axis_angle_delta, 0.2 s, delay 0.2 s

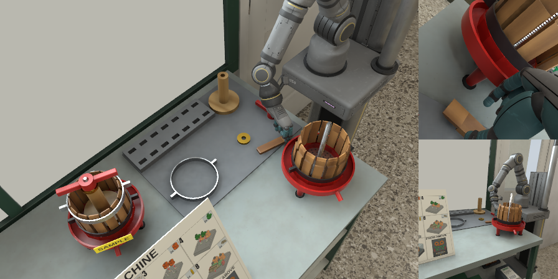R 382 80 49, 0 0 -100, 27 96 0, 24, tips 13 14 105, 13 64 105, 5 37 63. Base. Camera 1014 494 1024, -37 -46 -80, -73 69 -6

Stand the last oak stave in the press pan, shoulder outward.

position: 0.1 0.0 -2.8; rotation: 0.42 0.84 0.34 0.1; gripper: 2.4; thumb: 0.0 0.0 0.0; index: 0.0 0.0 0.0; middle: 0.0 -0.1 0.0
base: 0.0 0.0 0.0
